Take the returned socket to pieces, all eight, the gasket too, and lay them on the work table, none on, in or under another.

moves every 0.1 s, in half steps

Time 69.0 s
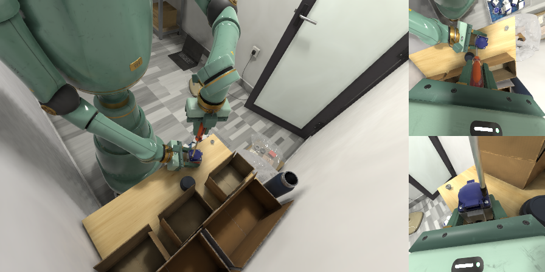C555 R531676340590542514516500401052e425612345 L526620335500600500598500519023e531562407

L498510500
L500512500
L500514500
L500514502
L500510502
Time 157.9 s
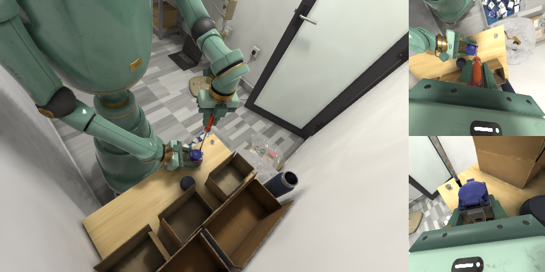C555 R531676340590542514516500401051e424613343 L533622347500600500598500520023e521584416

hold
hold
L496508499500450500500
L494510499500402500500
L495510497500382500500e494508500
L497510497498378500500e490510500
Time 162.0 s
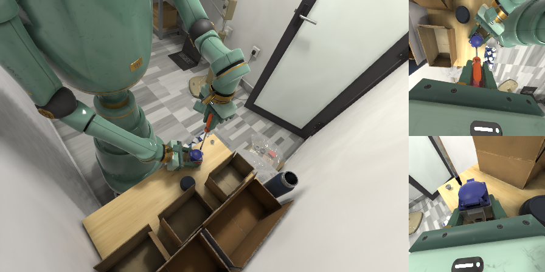C555 R531676340590542514516500401051e423613343 L533620345499600500452500588023e520584413

L497498505500620498500
L499500506500620500500
L500500508500620500500e514494512
L502500509498618500500e514496512
L502498507498618500500e506500508
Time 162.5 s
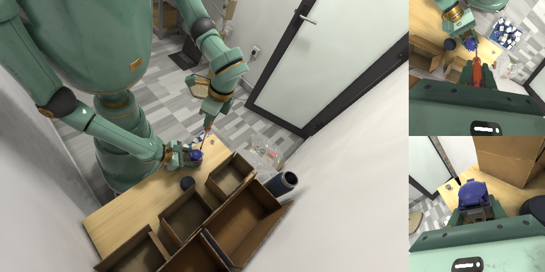C555 R531676340590542514516500401051e424613343 L533620346500600500558500582023e521584415

L503498505500620500500
L503500503500610500500
L504502501500568500500
L501504502
L500508502
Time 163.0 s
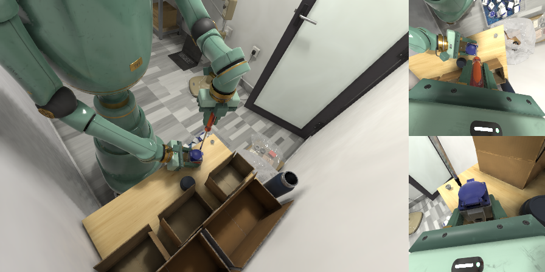C555 R531676340590542514516500401051e424613343 L533621347500600500598500520023e521584415

L500514500
L498510500500500500500
hold
hold
hold
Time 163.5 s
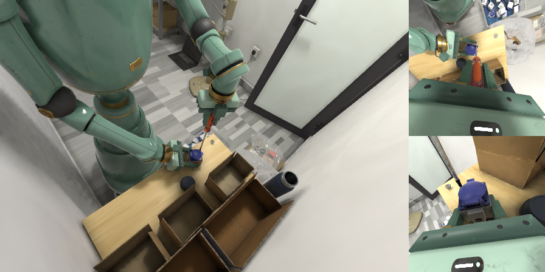C555 R531676340590542514516500401051e424613343 L533622347500600501598500520023e521584415

L498510500498450500500e489510501
L494510499500400500500e490510500
L495510497500382500500e492510500
L495510497498380500500e492508500
L497510495498378500500e490508500
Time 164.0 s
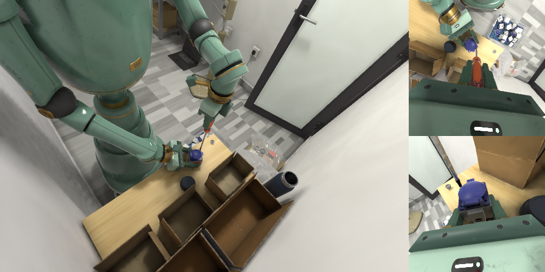C555 R531676340590542514516500401051e424613342 L533622346500600501546499589023e520585414

L497510495498376500500e490506498
L500510494500378500500e493506496
L501510494498378500500e493506496
L501510494498376500500e492508498
L503510495498376500500e490508498
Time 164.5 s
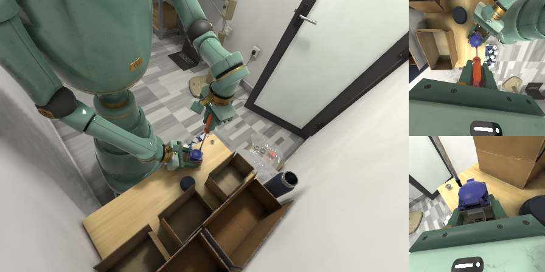C555 R531676340590542514516500401051e424613342 L533622344500600501440499580023e518584412

L505510497498376500500e490508500
L505510497498378500500e491508502
L506510500498378500500e491510502
L506510501499378498500e489512503
L505510503499376498500e488514505
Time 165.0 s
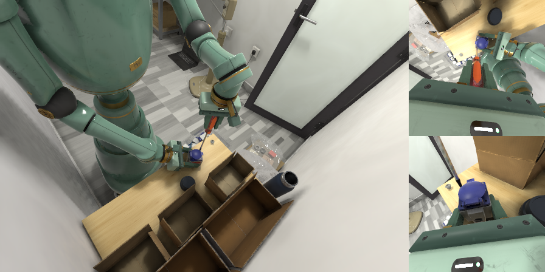C555 R531676340590542514516500401051e424613342 L534622344499600502402500482023e517585410

L505510503497378497500e500508510
L505510505499376498500e509504515
L506510508498378500500e503508513
L504510507498378500500
L500510508500376498500
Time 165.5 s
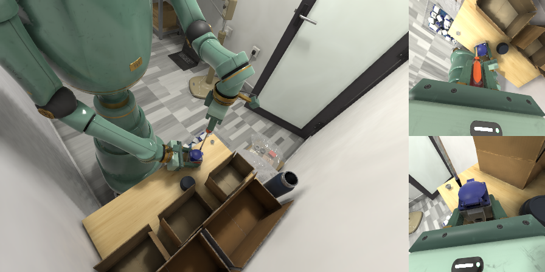C555 R531676340590542514516500401051e424613342 L536622345499600500473500404023e517585412

L498510508500378498500
L498508508500384498500
L499498506498428500500
L500488502498480500500
L500488498498542500500e531478510
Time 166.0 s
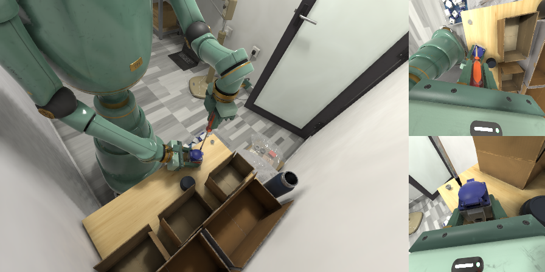C555 R531676340590542514516500401051e424613343 L535620346500600500531500405023e517587413

L501492496500592498500e531476508
L501498496500614500500
L498500493500620500500
L496498493500620500500
L495498495500620500500
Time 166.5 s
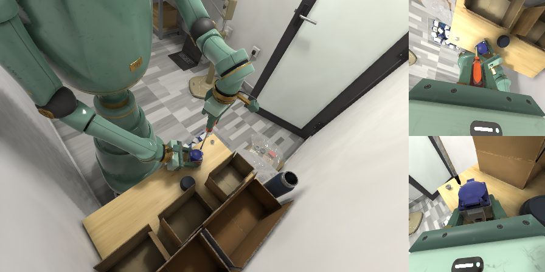C555 R531676340590542514516500401051e424613343 L535620344500600500432500427023e521583413

L495500497500618500500e495502495
L495500497498618500500
L492500498498618500500
L492498500500620498500
L493500502500620498500
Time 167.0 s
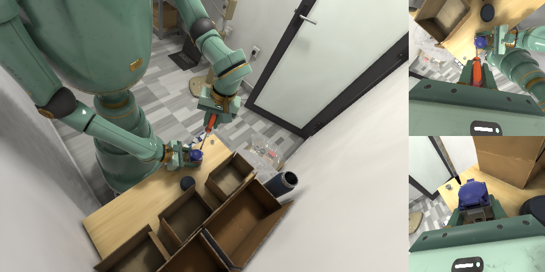C555 R531676340590542514516500401051e423613342 L534620344500600500404500529023e520583412

L493500502500620500500e494504500
L495500503500618500500
L495498505498618500500
L497498505498620500500
L496500507500620500500e497506503
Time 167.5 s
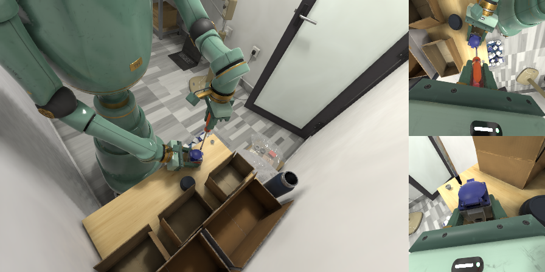C555 R531676340590542514516500401051e424613343 L533620345500600500483500599023e520584413

L498500508500620498500e495508503
L499500506498618500500e508500510
L502498507498618500500
L504498507500620500500
L505500505500618500500
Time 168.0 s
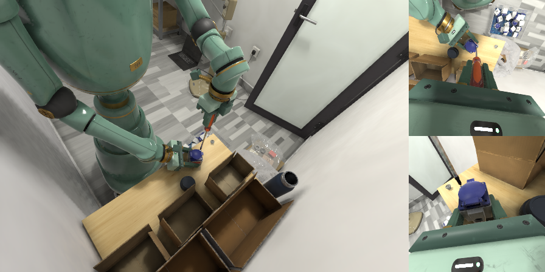C555 R531676340590542514516500401051e424613343 L533620347500600500581500558023e521584415

L503500503500612500500
L501500502498570500500
L501502502
L500510502
L500514500
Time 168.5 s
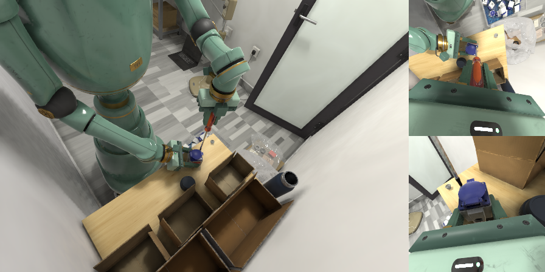C555 R531676340590542514515500401051e424613343 L533621347500600500598500520023e521585416

L500514500
L500512502500500500500
hold
hold
L498502501
L498492501
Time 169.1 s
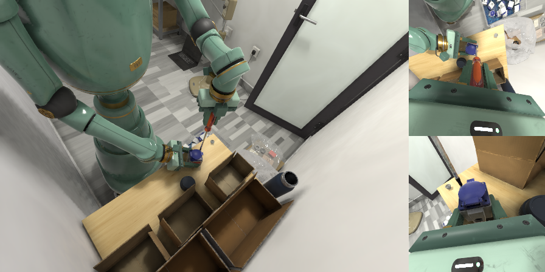C555 R531676340590542514515500401051e424613343 L533621347500600500598500520023e521585416

L498492501
hold
hold
L498502500
L500508500
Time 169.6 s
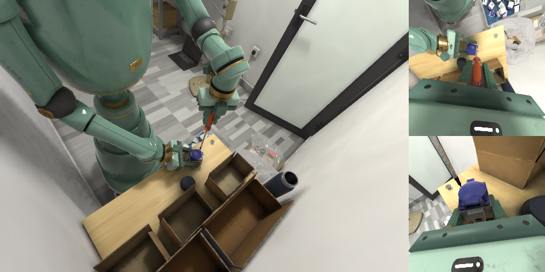C555 R531676340590542514516500401051e424613343 L533620347500600500598500520023e521584416

L500512500
hold
L500508502
hold
hold
L498510500500450500500e490508500
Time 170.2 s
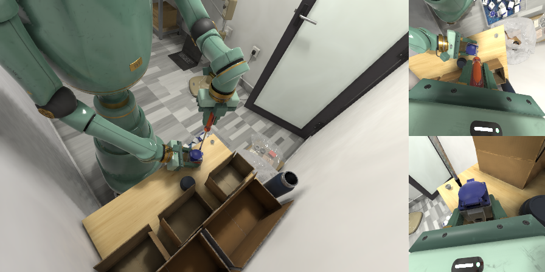C555 R531676339590542514515500401051e424613343 L533621347500600500598500520023e521584416

L495512497500402500500e488508497
L495512497500382500500e492508498
L495512495500378500500e494508499
L497512495500380500500e492506498
L497512495500380498500e490506498
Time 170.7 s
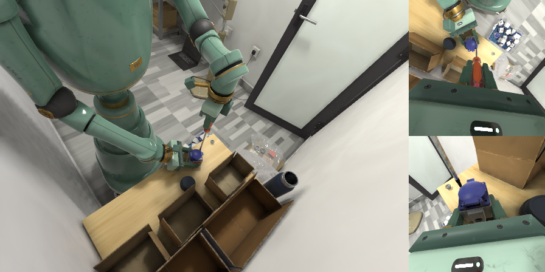C555 R531676340590542514515500401051e424613343 L532621346500600501535499594023e520584414

L500510494498378500500e492506498
L501512494498380500500e492506498
L503510495498382500500e492506498
L503510497498380500500e494506500
L505508497498378500500e494508500
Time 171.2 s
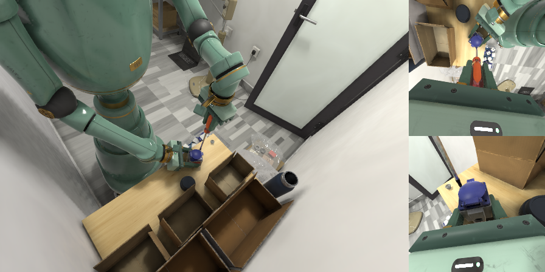C555 R531676340590542514516500401051e424613343 L533621344500600501432499573023e519584412

L506508500498376500500e492508500
L506508500498378500500e491510502
L508508502498378500500e493510502
L507508504498378500500e493510504
L505508505498378500500e491510504
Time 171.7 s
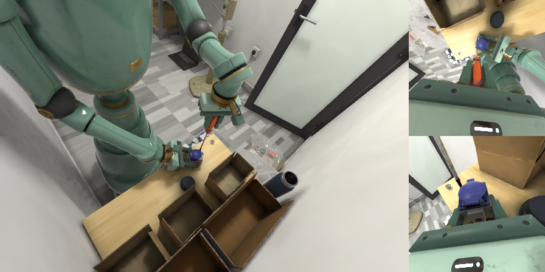C555 R531676340590542514516500401051e424613342 L535621344499600501404499471023e518585411

L505508505500376498500e488512505
L502508507500378500500
L502508507500378500500e507506514
L500508508498380500500e510504517
L500508510498378500500e500508515
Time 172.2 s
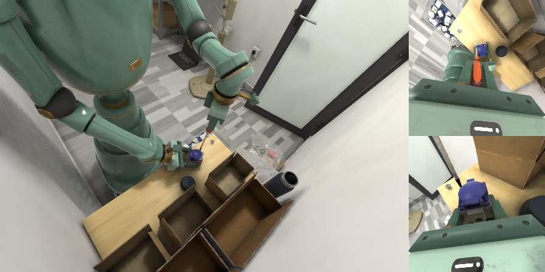C555 R531676340590542514516500401051e424613342 L536621345500600500484500401023e518585412

L498508508500386500500e492512508
L499508506500426500500
L497510503500470500500
hold
hold
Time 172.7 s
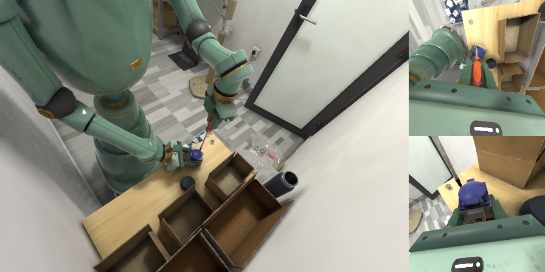C555 R531676340590542514516500401051e424613342 L535621346500600500538500407023e517586413

L500498502
L500490502500506500500e516490508
L500488498500548500500e521484505
L501492496498594500500
L500498494498614500500
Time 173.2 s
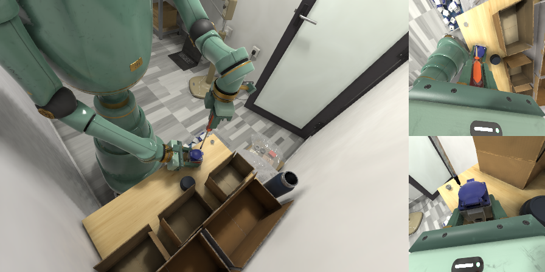C555 R531676340590542514516500401051e423613342 L535620346500600500504500400023e520584414

L500498494500620498500
L498500493500620498500
L496500493500620500500e494498492
L495500495500618500500
L493498496500618500500
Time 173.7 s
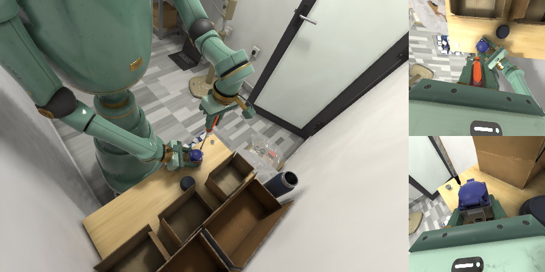C555 R531676339590542514516500401051e424613343 L535620344500600500412500453023e520583412

L492498498498620500500
L492498500498620500500e496504501
L493500502500618500500e494504500
L493500502500618498500
L493500502500620498500
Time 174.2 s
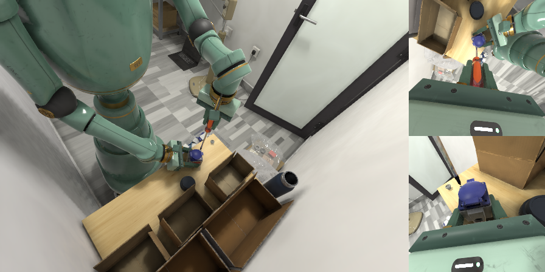C555 R531676340590542514516500401051e424612343 L533620344500600500419500558023e519584412

L495498505500620500500
L496498507498620500500e499508506
L496500507498618500500e500506506
L498500508500620500500e514494510
L500498506500618500500
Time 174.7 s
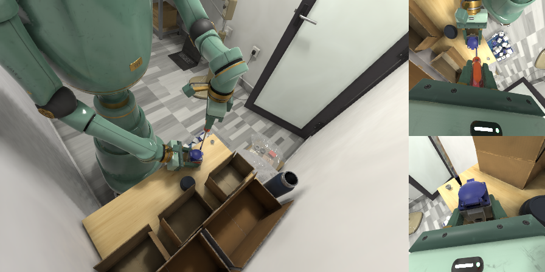C555 R531676340590542514516500401051e424613343 L532620346500600500518500598023e521584414

L502498507498616500500
L502500507498620500500
L502500507500618500500
L503500505500610500500e494506499
L504500501500570500500
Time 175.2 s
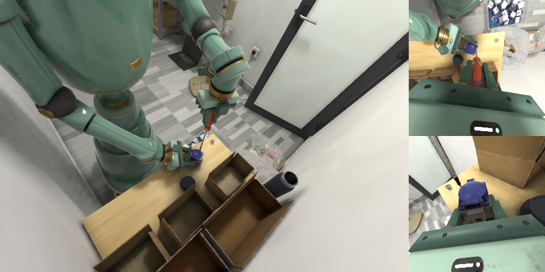C555 R531676340590542514516500401051e424613343 L533620347500600500595500531023e521584415

L502502500
L500510500500504498500
L500516502
L498510501
hold
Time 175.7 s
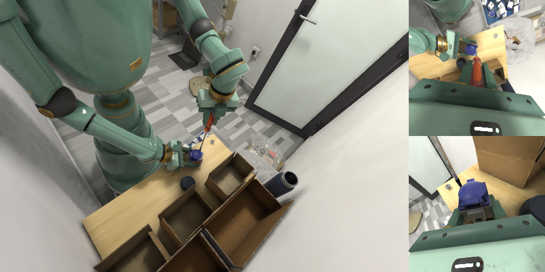C555 R531676339590542514515500401051e424613343 L533621347500600500598500520023e520585415

hold
L498510500500454502500
L494510499500406502500e494508500
L492510498500388500500e490508500
L493510496500386500500e490508500
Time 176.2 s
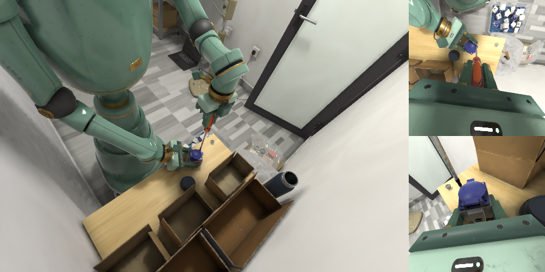C555 R531676339590542514516500401051e424613342 L533621346500600501575499566023e520585415

L495510495498386500500e492506498
L497510495498384500500e492506498
L500510494498384500500e492506498
L501510494498384500500e492506498
L503510495498386500500e492506498
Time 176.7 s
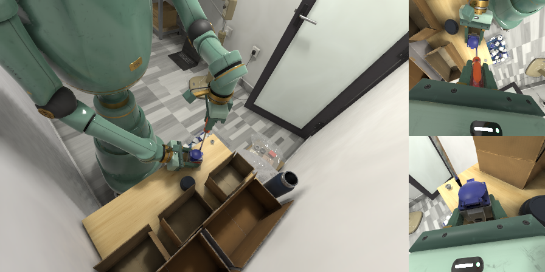C555 R531676340590542514516500401051e424613342 L532621345500600501480499598023e519585413

L503510495498386500500e492506498
L505510497498386500500e492508498
L507510498498384500500
L506510500498386500500
L506510500498386500500
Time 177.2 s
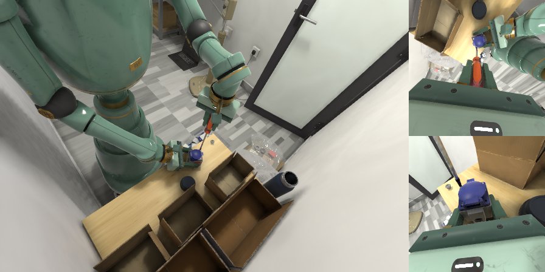C555 R531676340590542514516500401051e424613342 L534621344499600501405499533023e518584411

L506510501498386500500e487512501
L506510501498392500500
L503510503499430498500
L501510502498472500500
hold
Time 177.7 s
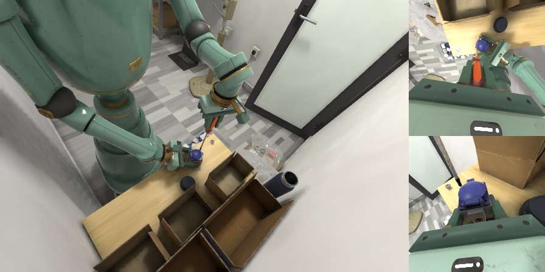C555 R531676340590542514516500401051e424613342 L535621344499600501407500463023e516585410

hold
L500496502e510498509
R500498500502500500523 L500484502e522488512
L500476500e525482508
R498498500 L494476499500502500500e520480501
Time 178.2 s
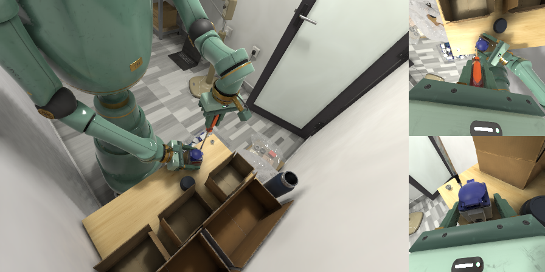C555 R531676340589542514516500401074e424613342 L535619344500600500408500462023e520583412

R492498498 L482476489500514500500e517478496
R486496499 L470478480500526500500e516472487
R470494497 L452486467500542500500e502476476
R454492493 L438496460500552500500e492480467
R447492489500502500500 L433500456500558500500e483484463
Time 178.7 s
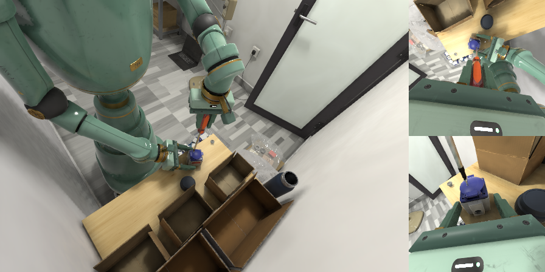C555 R525675339589543514515500401074e416613341 L525615337500600500400500491023e522577407

R450492487500504500500 L431502454500560500500e471490460
R454492476500514498500 L435506457498564500500e471488460
R458494463500522498500 L438512460498568500500e473488467
R457500458500528500500 L453524472498578501500
R457504456500530500460 L472538487500588502500
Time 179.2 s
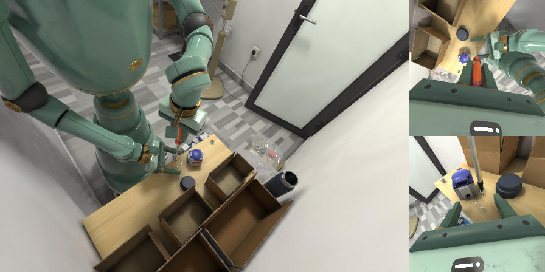C555 R512674331591542501501500400074e404611345 L509618326500600500415500552023e514574398

R470510470500522500460 L486548499500592500500
R485514484500512500465 L493550502498590500500
R495512495 L497540503498572500500
L500526502498546500500
R500502500 L500512502500522500500
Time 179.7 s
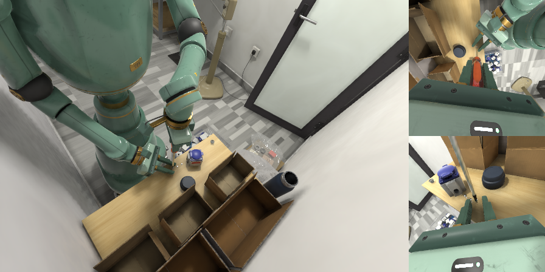C555 R508676326590542491490500401025e405611353 L507629326500600500468500595023e511579398

L500502502500506500500
hold
hold
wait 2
R500500502500500500476 L502500500
hold
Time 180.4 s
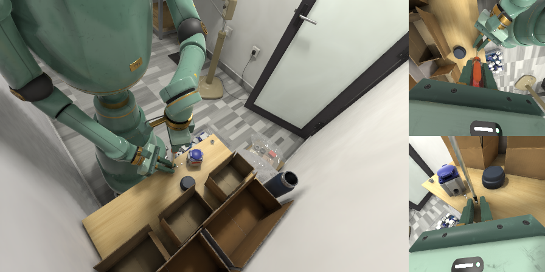C555 R508677326590542491490500401006e405611353 L507630327500600500471500596023e511579398

R500498500
hold
L500498500
hold
R500500502
hold
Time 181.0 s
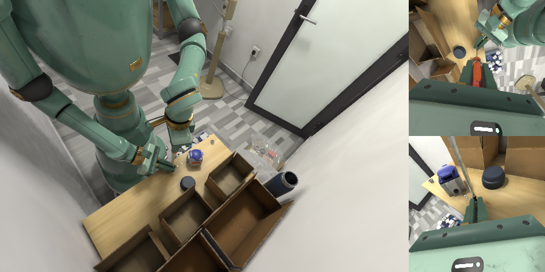C555 R508677326590542491490500401005e405611353 L507630327500600500471499596023e511579398

L500496500
L500486500
L500476500
L498468500
L499464498
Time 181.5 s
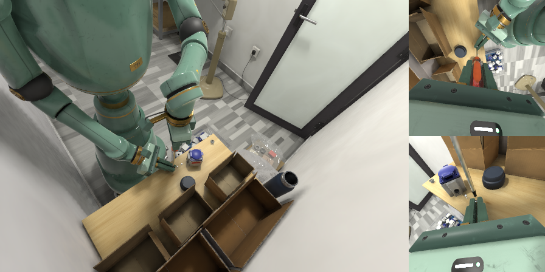C555 R508676326590542491490500400005e405611353 L507625326500600500471500596023e512578399

L500478500
hold
hold
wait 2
R500500500 L498488501500516500500
R500502500500500500520 L499478504500538500500
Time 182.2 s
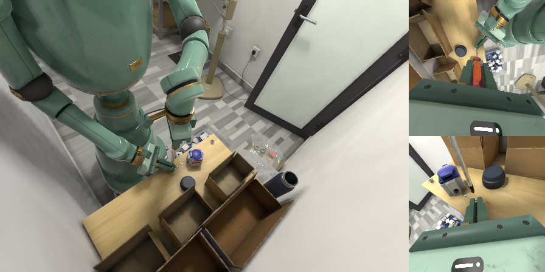C555 R508677326590542491490500401005e405611353 L507623327500600500475500597023e513577398

R500502500 L508466508500566500500
L519460513500590500500
R500496500 L547468520500606500500
R500490500500500500540e489500487 L569484528500610500500
R500484500500500500540e482498481 L585494532500612500500
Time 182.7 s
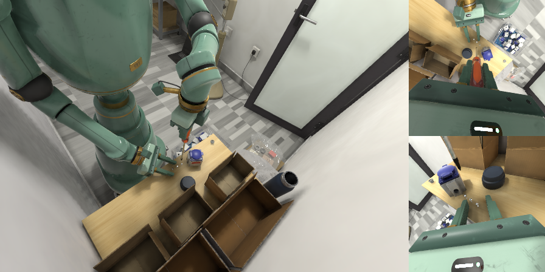C555 R508676326590542491490500401055e404611352 L516616331500600500555500584023e519574402

R500482502498498500515e481498477 L589500533498610500500
R509488513498492500500e491500471 L577506530498596500500
R520496526500484500500e505504464 L560512523499574498500
R535498540500474500500 L538514514500546498500
R541500549500468500500 L515512506500520500500
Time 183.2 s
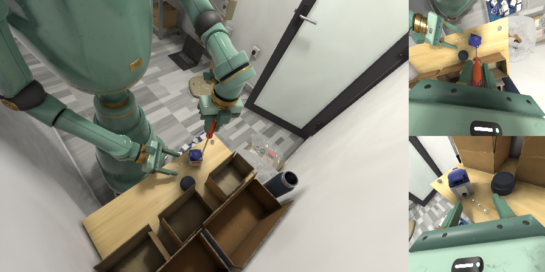C555 R513674332591542501501500400070e404611343 L534618338500600500598500522023e524575408

R533500539500474500500 L503506503500506500500
R525500525500482500500
R529502516
R537506509
R545508509
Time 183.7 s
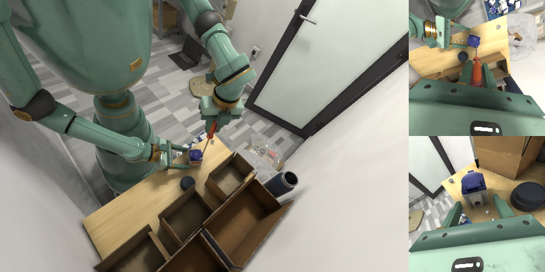C555 R522674338590542514515500401070e413613339 L535619338500600500598500519023e524576408

R549508508 L500500500
R540506506
R526504504
R514502503
R503500503500498500460
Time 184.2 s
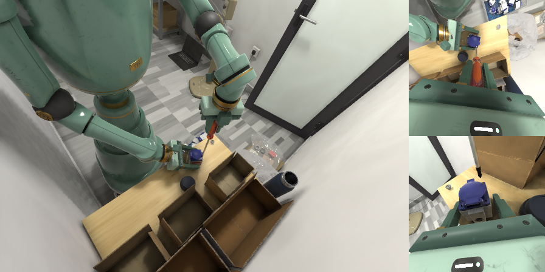C555 R531676340590542514515500401070e423613341 L535619338500600500598500519023e524576408

R500500500500500500460
R499500498500500500460
R498500500500500500490
R498500500500500500490
R500500500500500500490
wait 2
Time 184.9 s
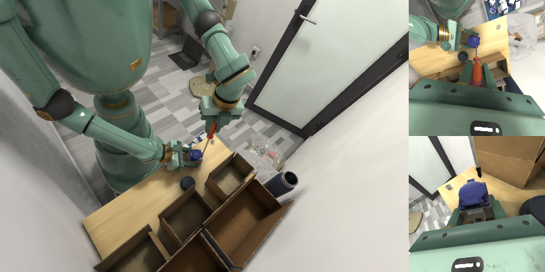C555 R531676340590542514516500401051e423613341 L535619338500600500598500519023e524576408

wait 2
L499502498
L499504498
L499508498
L500512500
L500516500
